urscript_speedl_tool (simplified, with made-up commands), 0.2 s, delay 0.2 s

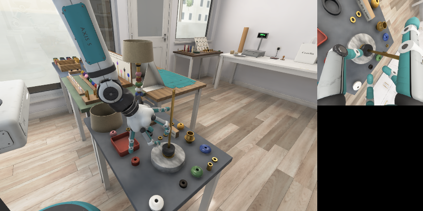R 6 370 456, 57 80 20, 55 -18 -82, 67, tips 0 -42 144, 108 -35 133, 25 34 144, -25 33 144, -112 -37 129. Base. Camera 528, 2 48 88, 100 -4 0

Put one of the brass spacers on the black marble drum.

speedl(in_tool([-0.049, -0.135, -0.006, 0.26, -0.31, -0.15]), a=5)
rq_move(175)
set_thumb([0.000, 0.034, -0.035])
set_index([0.000, 0.000, 0.000])
set_middle([-0.022, -0.028, -0.039])
set_ring([0.018, -0.028, -0.039])
set_little([0.000, 0.000, 0.000])
set_base([0.000, 0.000, 0.00])
